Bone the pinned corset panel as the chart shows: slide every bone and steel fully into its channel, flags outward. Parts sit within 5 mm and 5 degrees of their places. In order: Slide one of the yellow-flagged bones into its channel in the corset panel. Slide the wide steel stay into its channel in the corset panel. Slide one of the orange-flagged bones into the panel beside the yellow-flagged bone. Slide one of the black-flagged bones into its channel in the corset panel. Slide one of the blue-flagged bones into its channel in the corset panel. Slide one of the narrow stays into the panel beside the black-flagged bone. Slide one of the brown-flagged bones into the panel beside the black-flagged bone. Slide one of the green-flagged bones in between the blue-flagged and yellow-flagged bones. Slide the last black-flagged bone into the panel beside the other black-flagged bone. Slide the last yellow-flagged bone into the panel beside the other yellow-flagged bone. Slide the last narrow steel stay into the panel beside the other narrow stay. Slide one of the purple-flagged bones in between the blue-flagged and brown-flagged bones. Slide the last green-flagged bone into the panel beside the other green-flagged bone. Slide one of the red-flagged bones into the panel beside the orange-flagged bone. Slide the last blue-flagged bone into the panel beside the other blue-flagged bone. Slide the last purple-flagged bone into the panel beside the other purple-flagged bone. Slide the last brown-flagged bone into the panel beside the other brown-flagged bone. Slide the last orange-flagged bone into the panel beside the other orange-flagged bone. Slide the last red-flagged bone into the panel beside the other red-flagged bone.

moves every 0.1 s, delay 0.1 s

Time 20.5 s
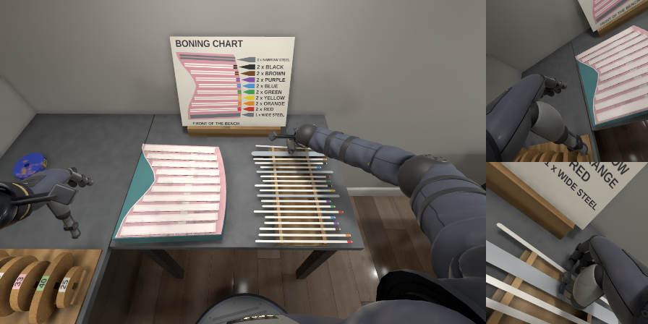C554 R545673394501600504502496600000t517538606i519555608m507544571r490540564l479539557e588594307 L414609302500600500521500402096t515512623i521394624m504394625r487393622l472396602e390615227 E487553

R493476482e519489495
R487479467499499501500
R483487456
R481495451
R480500449498500500500
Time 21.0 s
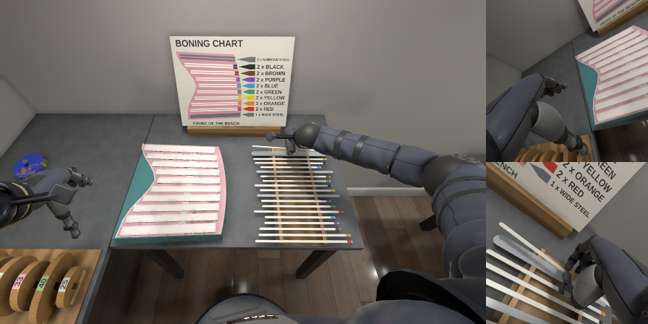C554 R540662381500600504501496600000t517538606i519555608m507544571r490540563l479540557e598590303 L414609302500600500521500402096t515512623i521394624m504394625r487393622l472396602e390615227 E487553

R480501449e508504490
R481501449498499501500
R480501450
R481501451
R482501454498500500500
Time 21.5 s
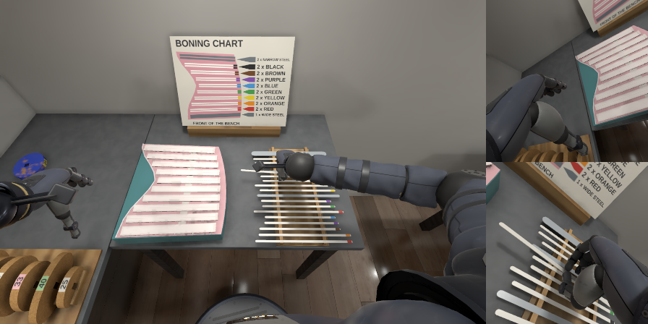C554 R528662351499600502501498600000t517538606i519555608m507544571r490540563l479540557e602595296 L414609302500600500521500402096t515512623i521394624m504394625r487393622l472396602e390615227 E487553

R486501464
R490501476e498504498
R495500487
R498500495
hold
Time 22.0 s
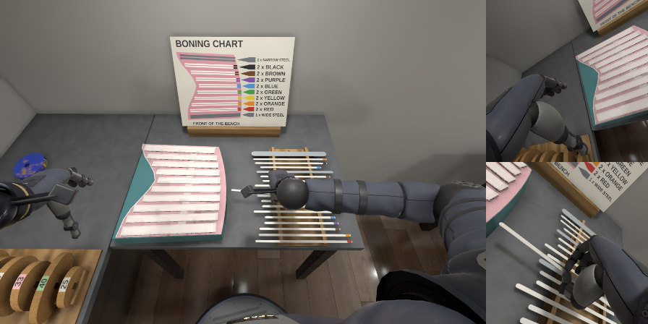C554 R523663337499600500501500600000t517538606i519555608m507544571r490540563l479540557e601598294 L414609302500600500521500402096t515512623i521394624m504394625r487393622l472396602e390615226 E487553

hold
R500500500500498500500
R497501500503493499500
R494502499505490498500
R492502499504493498500
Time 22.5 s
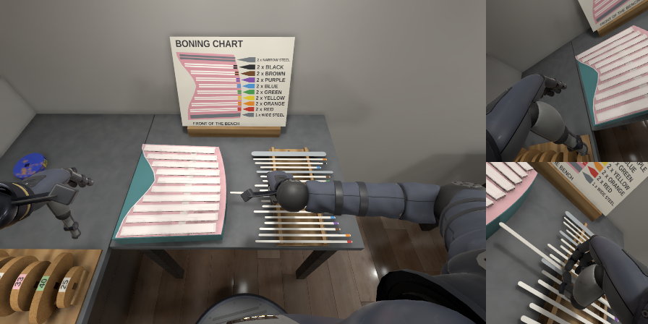C554 R521663336500600504492496600000t517538606i519555608m507544571r490540563l479540557e601598294 L414609302500600500521500402096t515512623i521394624m504394625r487393622l472396602e390615226 E487553

R490502500
R488505500
R487507500
R487506499
R485502499
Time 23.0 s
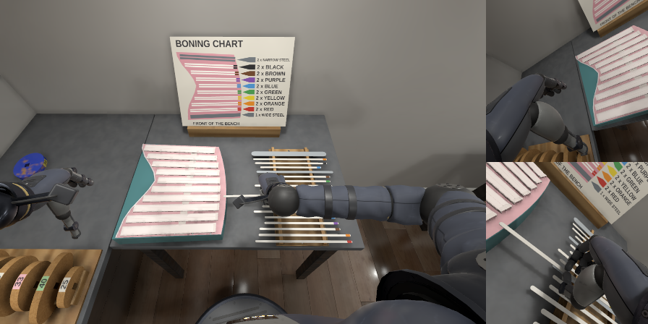C554 R516665337501600505490495599000t517538606i519555608m507544571r490540563l479540557e597601295 L414609302500600500521500402096t515512623i521394624m504394625r487393622l472396602e390615226 E487553

R477500499
R468500500499500500500e472510512
R458500500497500500500e462511515
R454500501496500500500e457511513
R461500500497500500500
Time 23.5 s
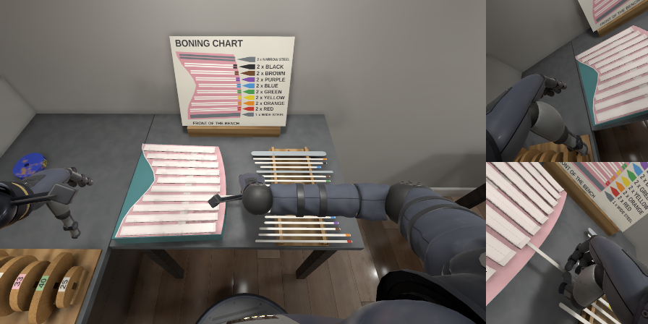C554 R499666336501600502490498599000t517538606i519555608m507544571r490540563l479540557e584606300 L414609302500600500521500402096t515512623i521394624m504394625r487393622l472396602e390615227 E487553

R472499499
R486500499499500500500
hold
hold
hold
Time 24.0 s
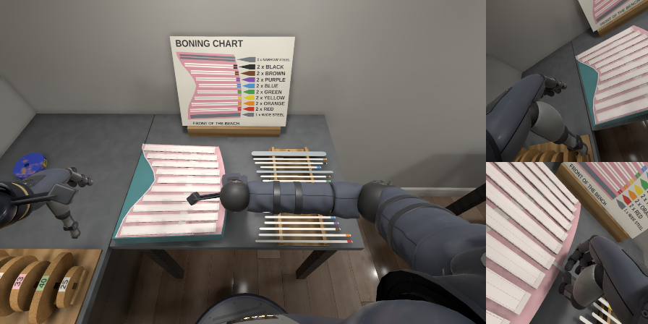C554 R489666336501600500490501599000t517538606i519555608m507544571r490540563l479540557e571609302 L414609302500600500521500402096t515512623i521394624m504394625r487393622l472396602e390615227 E487553

Rt500501500
Ri500499500
Rt500499500i500501500
Rt500498500i500503500
Rt500497500
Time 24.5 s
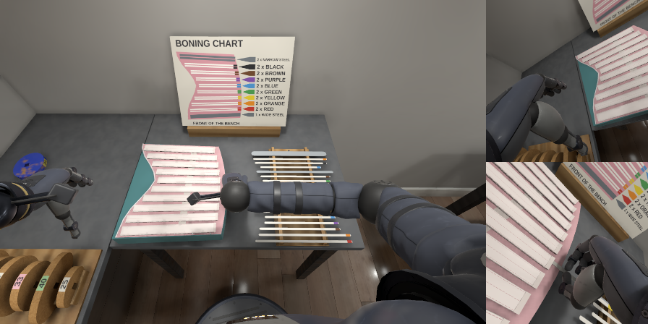C554 R489666336501600500490501599000t517537607i519555608m507544571r490540563l479540557e572609302 L414609302500600500521500402096t515512623i521394624m504394625r487393622l472396602e390615227 E487553

Rt500498500i499503500m500500501r500500501l500500501
Rm500500502r500500502
Ri500501500l500500502
R501499500m500500502r500500502
R504499500
R510498500m500500502l500499501
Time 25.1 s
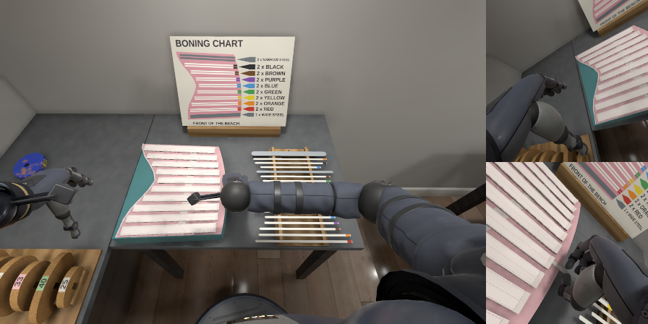C554 R490666336501600500490501599001t517535606i518559608m507544573r490540565l479540559e572609302 L414609302500600500521500402096t515512623i521394624m504394625r487393622l472396602e390615227 E487553

R521496501495501500500
R532494501490503500500
R540495500488504500500e534484499
R545498497489504500500e538482496
R547499496490503500500
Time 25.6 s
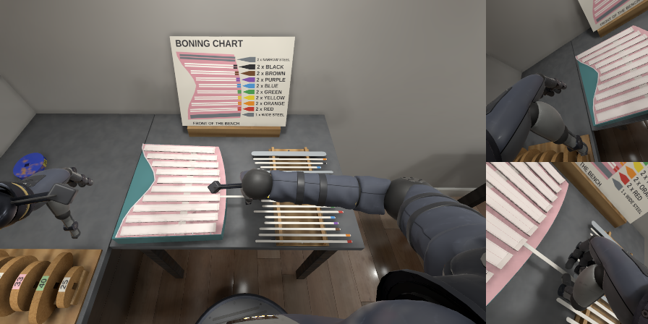C554 R505664335501599486494514599001t517535607i518559608m507544574r490540566l478539559e583605301 L414609302500600500521500402096t515512623i521394624m504394625r487393622l472396602e390615227 E487553

R546501495490503500500
R540502496491503500500
R532503497492502500500
R517505498495501500500
R503507500
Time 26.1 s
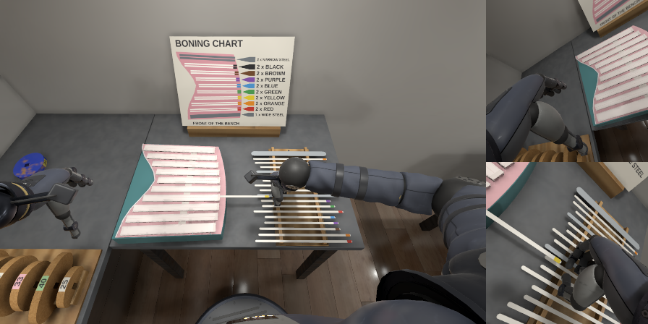C554 R526665333499595470499530595001t517535607i518559608m507544574r490540566l478539559e601596296 L414609302500600500521500402096t515512623i521394624m504394625r487393622l472396602e390615227 E487553

R492505500
R483502500
R469499500
R457498499e464514516
R450498499e458513517
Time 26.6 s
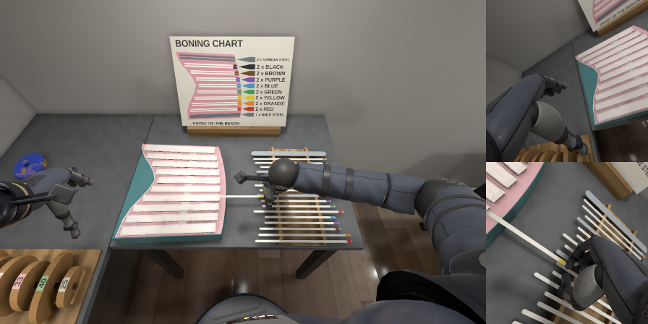C554 R513666332499595469499531595001t517535607i518559608m507544574r490540566l478539559e591601300 L414609302500600500521500402096t515512623i521394624m504394625r487393622l472396602e390615227 E487553

R449498500
R453498499
R459498499
R471498500
R482498500
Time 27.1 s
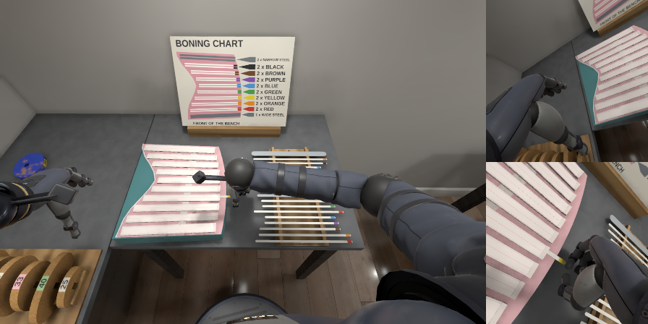C554 R491665332500595469499531595001t517535607i518559608m507544574r490540566l478539559e573606305 L414609302500600500521500402096t515512623i521394624m504394625r487393622l472396602e390615227 E487553

R490498500
R494498500
R495499500
R496500500
R497501500
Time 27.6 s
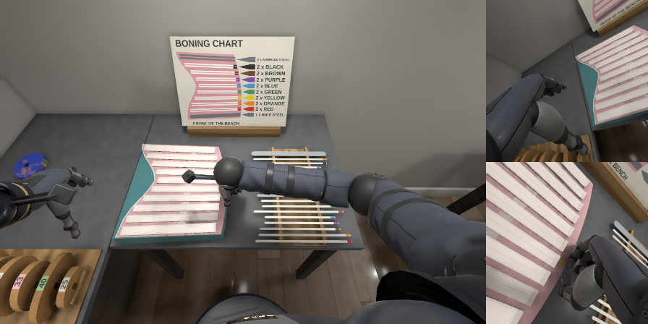C554 R487664333500595470499530595001t517535607i518559608m507544574r490540566l478539559e566607306 L414609302500600500521500402096t515512623i521394624m504394625r487393622l472396602e390615227 E487553

hold
hold
R500501499
R501500499t500496500i499506500
R507497501501500500500t500492501i498510500
R515494506503500500500t500493501i498510500e515494502
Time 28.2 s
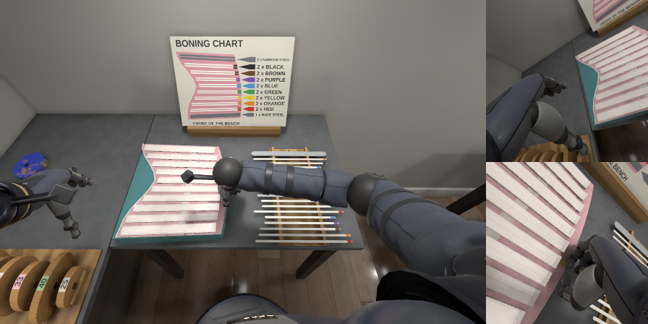C554 R487664332499595470499530595005t517533606i518561608m507544574r490540566l478539559e566607306 L414609302500600500521500402096t515512623i521394624m504394625r487393622l472396602e390615227 E487553

R527495518504500500500t500496500i499504500e523490503
R536498529503500500500i500499500e529487502
R540500536502501500500
R540502539503501500500
R539503539503500500500
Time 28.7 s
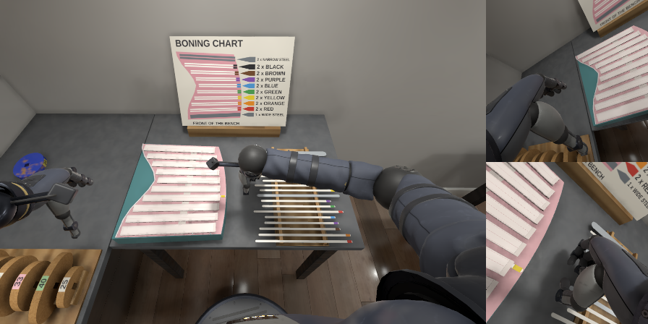C554 R503663346499597476500524597013t517527607i517567608m507544574r490540566l478539559e579602306 L414609302500600500521500402096t515512623i521394624m504394625r487393622l472396602e390615227 E487553

R539504538503500500500
R539504538504501500500
R540504538504501500500e516488500
R540503539503500500500
R539504539503500500500
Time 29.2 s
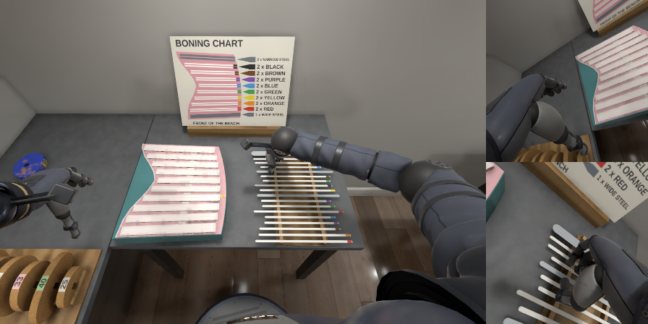C554 R525665367500598481501519598013t517527607i517566608m507544574r490540566l478539559e589596305 L414609302500600500521500402096t515512623i521394624m504394625r487393622l472396602e390615227 E487553

R537507537503500500500
R536510535503501500500
R527510527
R517508517
R507504508501500500500
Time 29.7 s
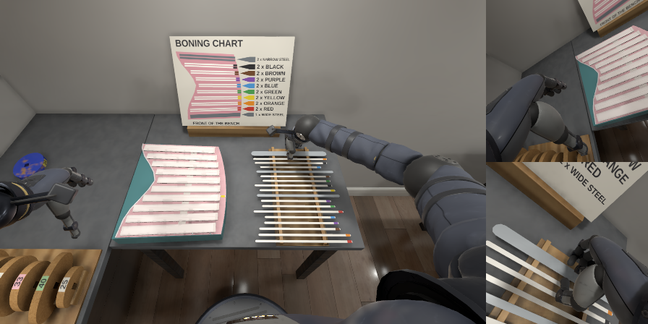C554 R543669385499599485501515599013t517527607i517566608m507544574r490540566l478539559e590593306 L414609302500600500521500402096t515512623i521394624m504394625r487393622l472396602e390615227 E487553

R502501502
hold
hold
R500506499
R500511498
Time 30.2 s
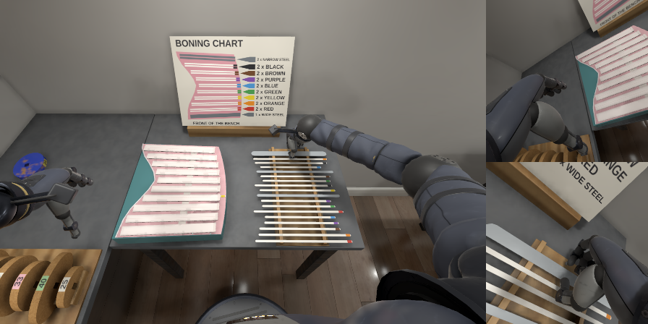C554 R544670386499599485501515599013t517527607i517566608m507544574r490540566l478539559e590594307 L414609302500600500521500402096t515512623i521394624m504394625r487393622l472396602e390615227 E487553

R500510498
R500506500501500499500
R500503506502501499500
R500501510504501500500
R501500511509500500500
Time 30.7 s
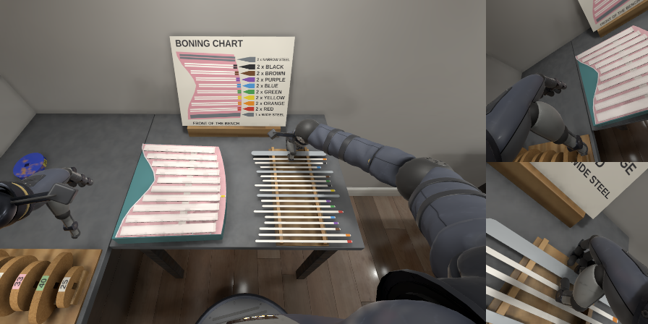C554 R544674388500599487502513599013t517527607i517566608m507544574r490540566l478539559e588595307 L414609302500600500521500402096t515512623i521394624m504394625r487393622l472396602e390615227 E487553

R500500508512500500500e505502495
R500500504508500500500
hold
R501500501501500500500
hold
